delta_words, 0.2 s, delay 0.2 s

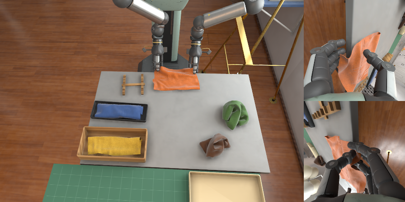R -1 1075 934, -1 74 -67, 4 67 74, 0, tips 0 -4 144, 23 -6 143, 0 12 149, -23 -7 143. L 222 1075 909, -6 72 -69, -5 -69 -72, 43, tips 0 31 145, 23 -29 147, 0 -29 147, -23 -30 147. Base. Camera 1870, -3 84 54, 100 4 0

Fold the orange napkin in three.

Rt500515492i500500500m500483493r500500501 L up 5 away 7 tipaway 1 close 14t500492500i500508500m500508500r500508500 B500500500
